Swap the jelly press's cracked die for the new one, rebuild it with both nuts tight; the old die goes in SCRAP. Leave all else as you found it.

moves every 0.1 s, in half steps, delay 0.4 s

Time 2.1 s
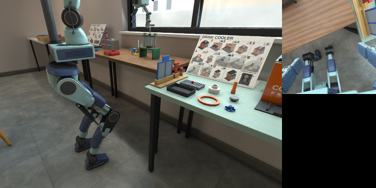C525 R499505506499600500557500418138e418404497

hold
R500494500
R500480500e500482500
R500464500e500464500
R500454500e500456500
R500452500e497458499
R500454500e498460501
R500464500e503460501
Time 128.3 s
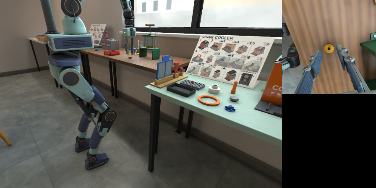C525 R476552572500600500571500571042e453411524

R500538500
R500526500
R500522500
R501518502500500500460
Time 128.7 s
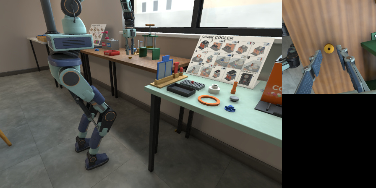C525 R476554572500600500571500571042e453412525

R500512500500500500460
R499504498500500500460
hold
hold
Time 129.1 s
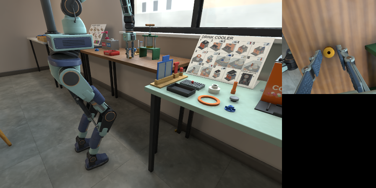C525 R477560572500600500571500571042e456416528

hold
R501496502
R501478502500496500500
R503458501500490500500
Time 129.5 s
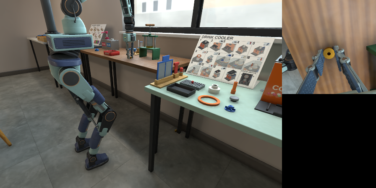C525 R476561572500600500571500571027e457417529

R505432502500472500500
R513414506500454500500
R521406509500442500500
R529408515500436500500
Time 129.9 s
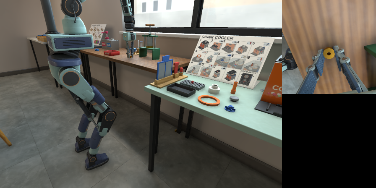C525 R477558572500600500569500572027e456416528

R538412522498432501500
R544414526498430501500
R549420529500432500500
R553422529500432500500
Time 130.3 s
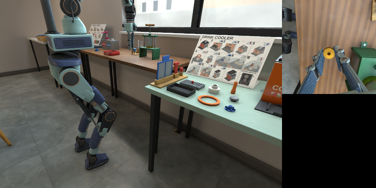C525 R480540574500600500540500592027e453409518

R556424531500432500500
R557424532500432500500
R557424532500432500500
R554428531502438499500
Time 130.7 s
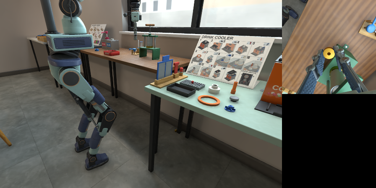C525 R490521580500600500489500599027e454408512

R547438530501454497500
R539448524499470498500
R522472513500486500500
R508492504500496500500
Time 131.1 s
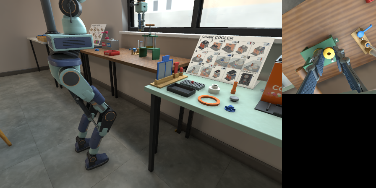C525 R502505587499600500442500582027e460413512

hold
hold
R501526502
R501552504
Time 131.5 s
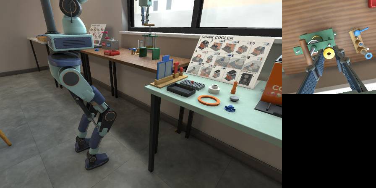C525 R509496591499600500428500569027e463417516

R500562504
R499554503
R500538500
R502528499
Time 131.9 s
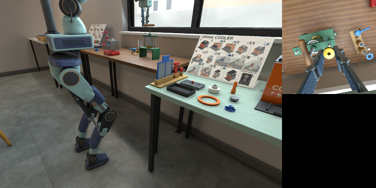C525 R509499591500600500428500569027e463418516

R500522500
R500520500500506500500
R500510500500534500500
R500502500500566500500
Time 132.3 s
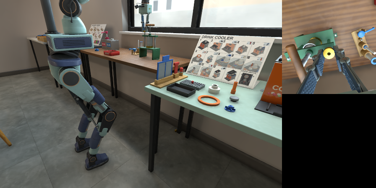C525 R509510591500600500428500569027e466421517

R500502500500590500500
R500502500500604500500
R501502502500610500500
R501502502500612500500
